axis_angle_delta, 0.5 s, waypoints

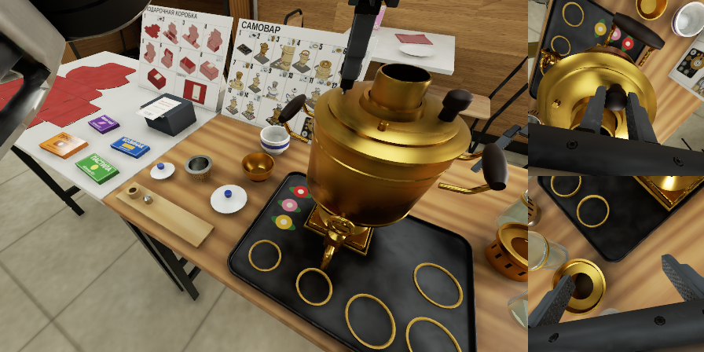R 380 -433 143, -24 44 -87, 87 49 1, 110. L 448 -120 321, 0 0 -100, 96 -27 0, 25. Base. Head 0 46. Camera 121 0 441, 69 0 -72, 0 -100 0

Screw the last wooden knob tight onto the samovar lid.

right position: 0.0 0.0 0.0; gripper: 11.0
left position: 0.0 0.1 -1.1; rotation: 0.00 0.01 -1.00 29.5; gripper: 1.4
base: 0.0 0.0 0.0
